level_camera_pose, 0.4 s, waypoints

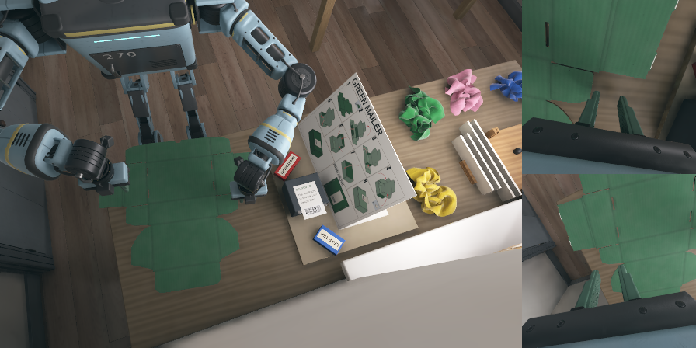R -347 900 293, 0 100 0, 98 0 17, 30. L 24 1061 321, -1 100 -1, 99 1 16, 30. Base. Camera 1095, 6 93 36, 100 -7 0
R413725323500600500598500517030 L506765330499600499599501516030 B500500500

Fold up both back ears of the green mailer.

R402747318500600500599500517030 L506768330500600499599501516030
